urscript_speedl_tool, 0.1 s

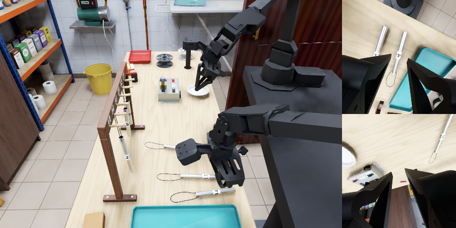R 86 394 670, -43 90 4, -12 -1 -99, 24. L 123 489 356, 1 100 0, 14 0 -99, 30. Camera 545, 0 61 79, 100 1 0

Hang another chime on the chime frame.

speedl(in_tool([0.000, 0.000, 0.000, 0.00, 0.00, 0.00]), a=5) # right
rq_move(163) # right
speedl(in_tool([0.000, 0.000, 0.000, 0.00, 0.00, 0.00]), a=5) # left
rq_move(138) # left
